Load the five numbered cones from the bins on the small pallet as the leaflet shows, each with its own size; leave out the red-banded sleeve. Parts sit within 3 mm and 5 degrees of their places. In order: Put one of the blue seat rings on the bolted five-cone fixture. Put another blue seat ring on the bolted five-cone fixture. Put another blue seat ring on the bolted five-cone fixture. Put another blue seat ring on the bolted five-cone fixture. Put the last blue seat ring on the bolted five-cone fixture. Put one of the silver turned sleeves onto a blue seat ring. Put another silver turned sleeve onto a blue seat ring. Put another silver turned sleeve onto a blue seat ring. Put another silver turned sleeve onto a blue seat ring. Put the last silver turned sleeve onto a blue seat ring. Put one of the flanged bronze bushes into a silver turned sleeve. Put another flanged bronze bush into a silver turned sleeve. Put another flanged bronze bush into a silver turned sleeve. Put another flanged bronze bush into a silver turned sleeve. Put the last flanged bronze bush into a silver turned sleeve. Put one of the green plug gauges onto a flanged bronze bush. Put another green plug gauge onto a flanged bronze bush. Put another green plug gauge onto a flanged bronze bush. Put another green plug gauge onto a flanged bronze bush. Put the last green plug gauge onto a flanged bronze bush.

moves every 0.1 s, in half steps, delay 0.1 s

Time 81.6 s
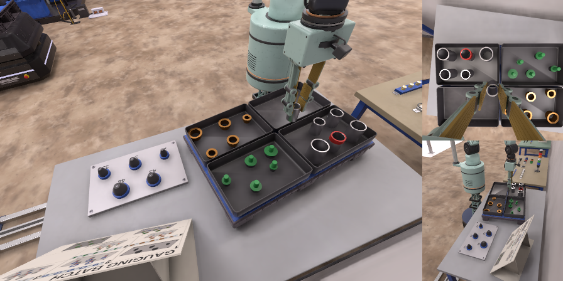C550 R553605371502600500406501467035e564417428

R387500496
R387508496
R387512496
R386512495
R386512495
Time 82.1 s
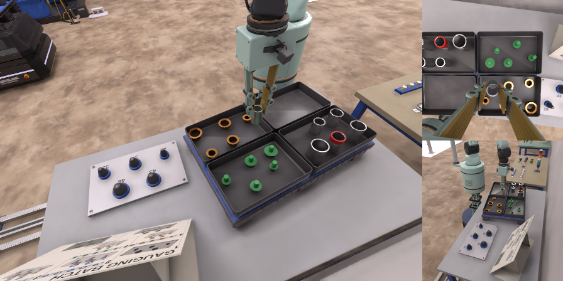C550 R523606370502600500406502467035e545422428

R387512498
R387514496
R387512496
R387512496
R387512496
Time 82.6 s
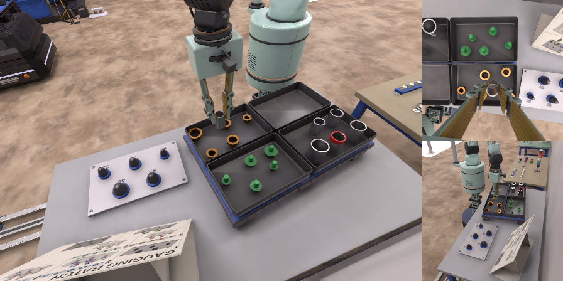C550 R493609369502600500406502467035e527429428

R387512496
R387514496
R387516496
R387522496
R390532495
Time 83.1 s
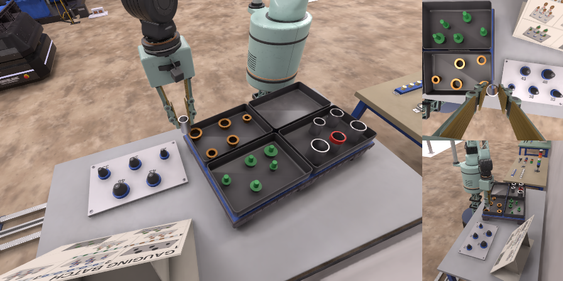C550 R462613368502600501406502467035e509439428

R396542495
R411556497
R428568497
R455570499
R478562500
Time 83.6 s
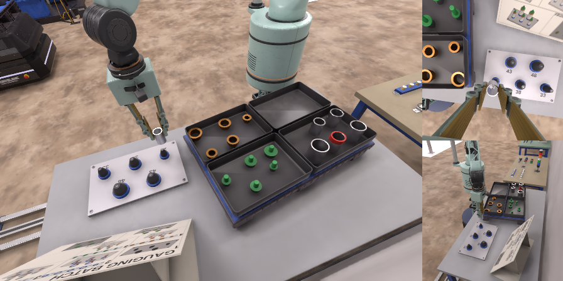C550 R441628368502600501406502467035e493455425

R494544500
R498528499
R502512501
R500504500
hold
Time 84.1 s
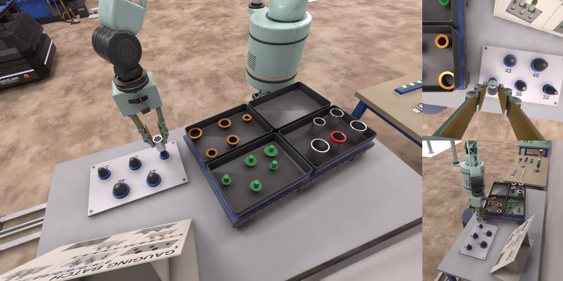C550 R440634368500600500406500467035e492459423

hold
hold
R500508500
R500516500
R500526500
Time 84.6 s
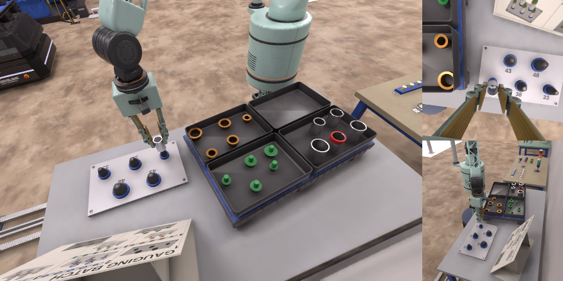C550 R440636368500600500406500467035e491460423

R500534500
R500536500
R500530500
R500520500
R500514500
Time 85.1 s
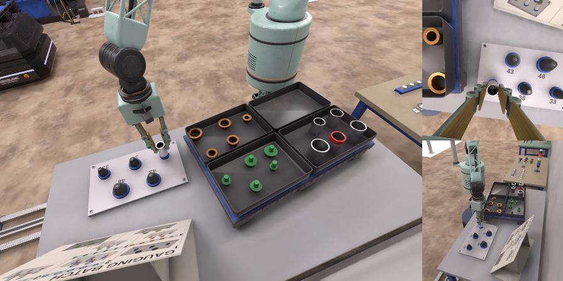C550 R440644368500600500406500467035e489466420

hold
hold
hold
R498502499500500500515
R500502500500500500513
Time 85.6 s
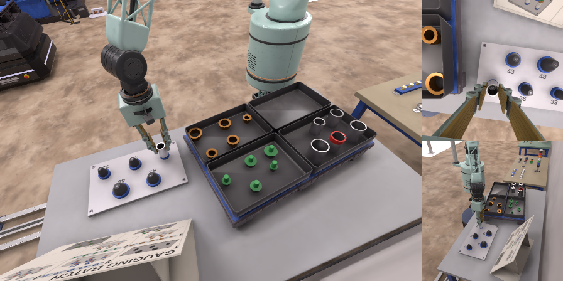C550 R440645368500600500406500467035e489466420

hold
R500502500
hold
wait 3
R500490500
R500476500
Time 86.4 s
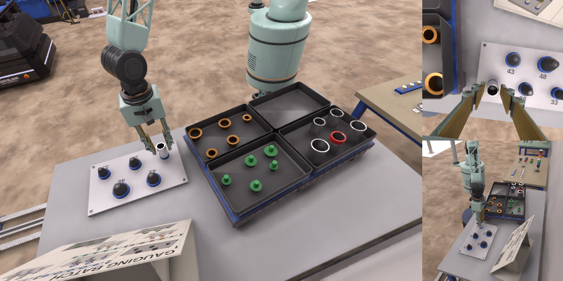C550 R440645368500600500406500467048e489466420

R500452500
R505434498500500500520
R525424497
R548424493
R573436490
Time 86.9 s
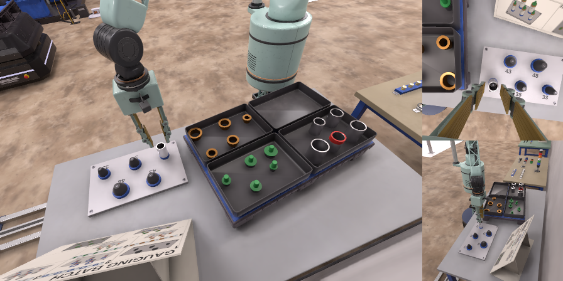C550 R445627367499600499406499467057e497452425

R591454487
R602472487
R605482486
R605490484
R607496485
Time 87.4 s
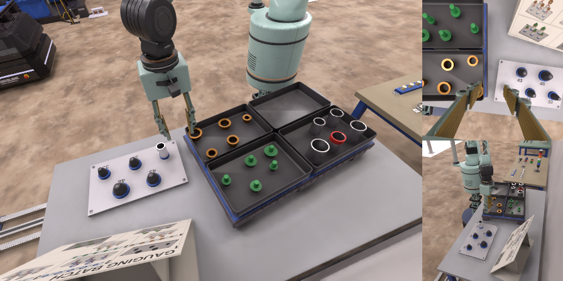C550 R469619364499600499406498467068e515441423

R607498485
R607498487
R605498484
R607496485
R607496487
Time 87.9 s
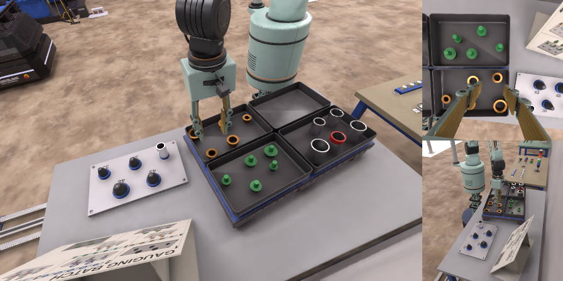C550 R498618359498600500406498467068e532435418

R607498487
R607498485
R607496485
R605498486
R605498486
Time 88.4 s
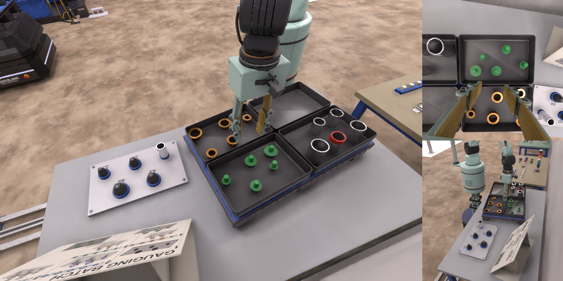C550 R527617356498600500406498467068e550432414

R607498485
R607498485
R605498484
R605500484
R600504486
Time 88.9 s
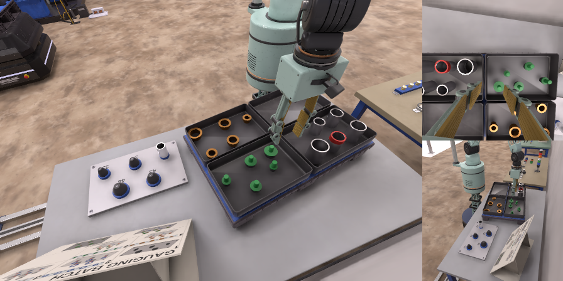C550 R556616351498600500406498467068e569431411

R591508487
R575510489
R558514491
R535516494
R517516496
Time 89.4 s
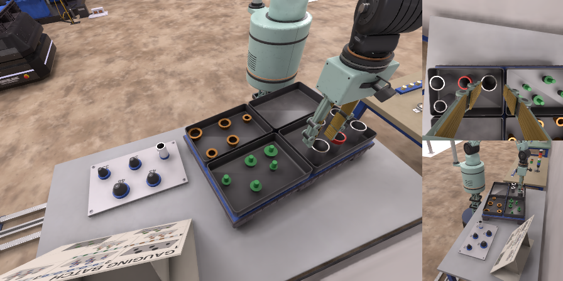C550 R577619349498600500406499467068e581433408

R504510500
hold
R500500500
hold
hold
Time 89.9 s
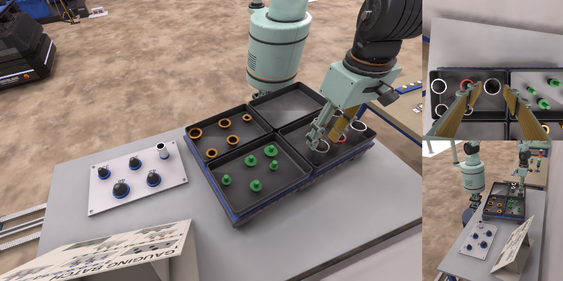C550 R578621348500600500406500467068e581434407

hold
R500508500
R499518497
R499530497
R500534500
R501530503
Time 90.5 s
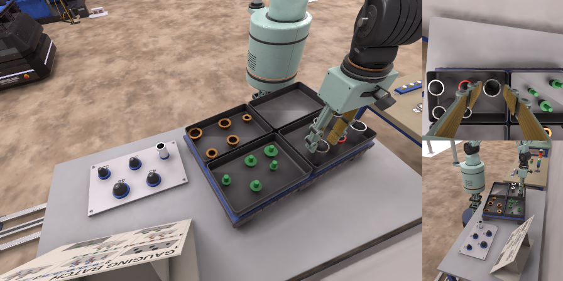C550 R578625348500600500406500467068e580438403

R500518500
R500508500
R500502500
hold
R500500500500500500460
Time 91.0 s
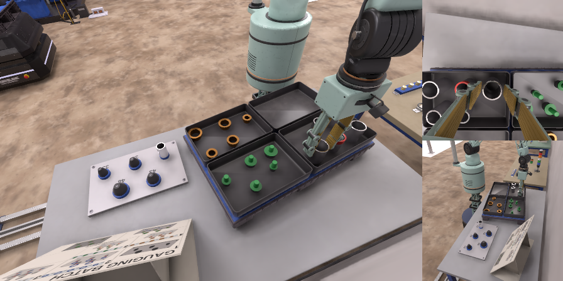C550 R578629348500600500406500467068e580439402

R500500500500500500460
R500500500500500500460
R500500500500500500460
R500500500500500500490
R500500500500500500490
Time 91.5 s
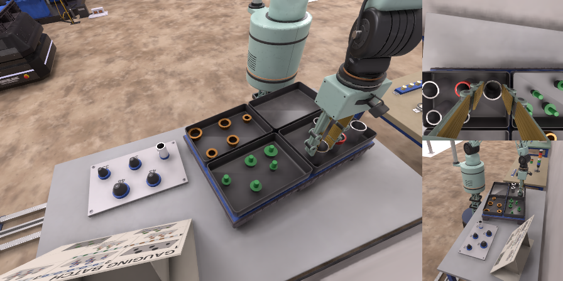C550 R578629348500600500406500467054e580439402

R500500500500500500490
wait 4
R500488500
R500474500
R500448500
R498426499
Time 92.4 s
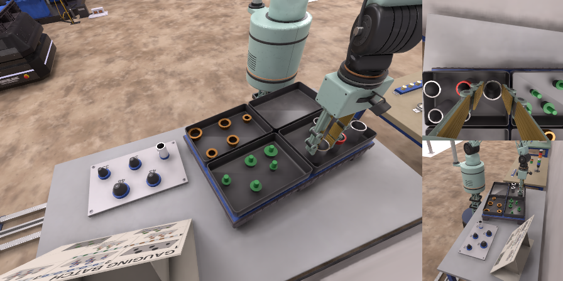C550 R578625348500600500406500467054e580435406

R485412500
R467414496
R439430491
R414452489
R397476489
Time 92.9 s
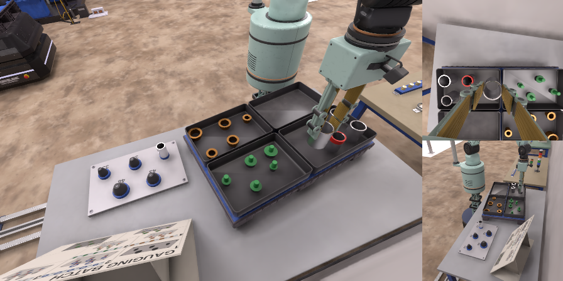C550 R569604347500600499406500467054e573424418

R389490488
R387502487
R387508487
R389512486
R389510488
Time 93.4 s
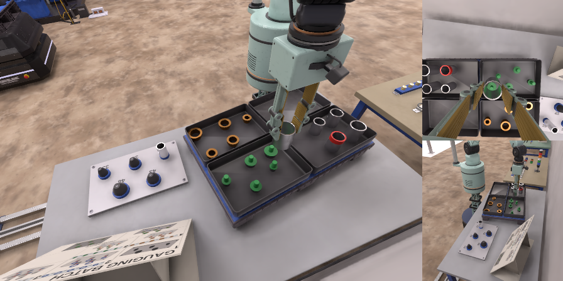C550 R539603344502600501406502467054e555428417

R389512488
R389512488
R389512486
R389512488
R389512488
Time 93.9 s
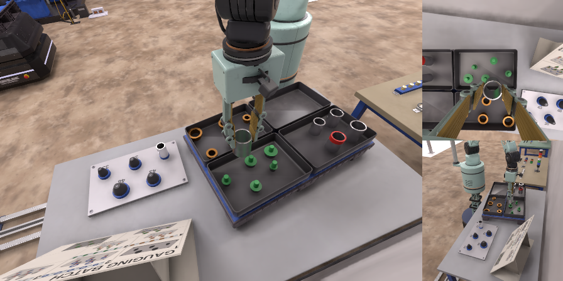C550 R505606340502600501406502467054e537436415

R389512488
R387512485
R389514488
R389514488
R389512488
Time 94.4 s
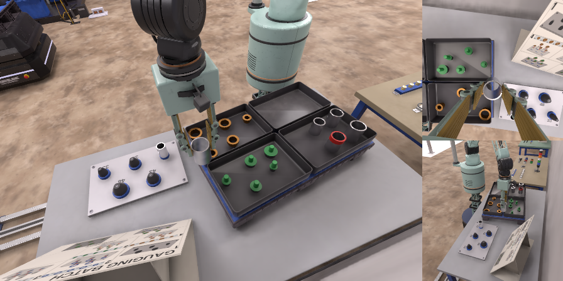C550 R475609337502600501406502467054e519447413

R387512485
R389512486
R389514488
R389514488
R387514485
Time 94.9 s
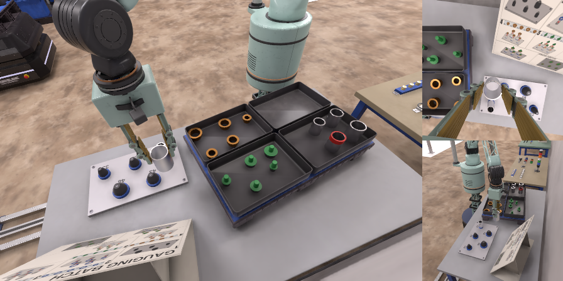C550 R448612334502600501406502467054e502462412

R389516486
R389522486
R393530487
R401544488
R414552489
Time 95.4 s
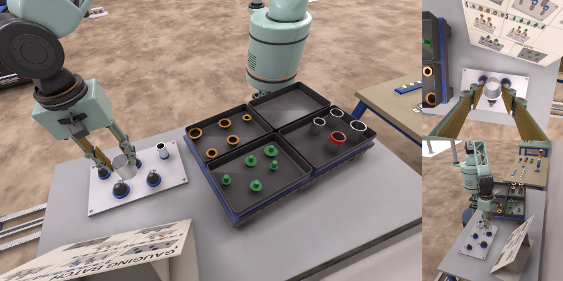C550 R418617331502600501406502467054e485485410

R439558491
R464554494
R485542494
R497526497
R501510498
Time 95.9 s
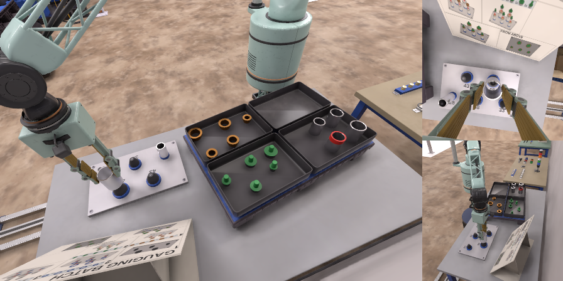C550 R406631330501600500406501467054e479499409

hold
hold
hold
hold
R500508500
R500516500
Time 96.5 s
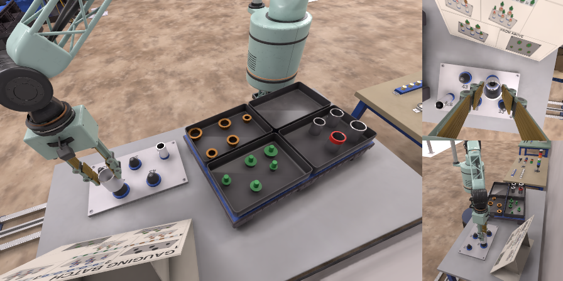C550 R406631330500600500406500467054e479499409

R501526498
R501532498
R500536500
R500532500
R500520500
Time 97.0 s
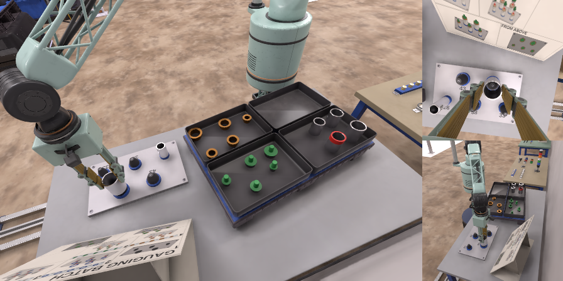C550 R406639329500600500406500467054e478505407

R500512500
R500506500
R500504500
hold
hold
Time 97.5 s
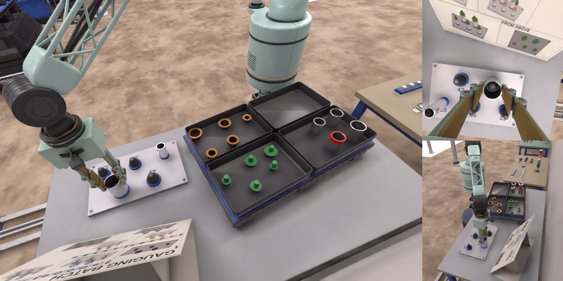C550 R406641329500600500406500467054e478505407

R500504500500500500514
hold
hold
hold
hold
hold
